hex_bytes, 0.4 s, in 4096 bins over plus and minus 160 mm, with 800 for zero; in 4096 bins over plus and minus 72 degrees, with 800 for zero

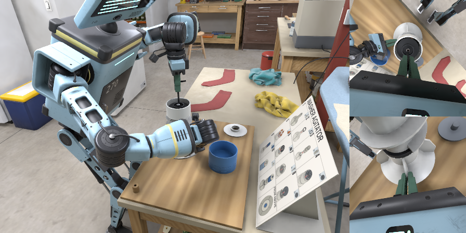R 24 623 796, -29 75 60, 90 0 43, 5. L -9 390 867, 1 100 0, -15 0 99, 6. Camera 1443, -3 51 86, 100 5 0

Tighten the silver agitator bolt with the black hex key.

800800800800800800FFF8028148047FF80926FFFF
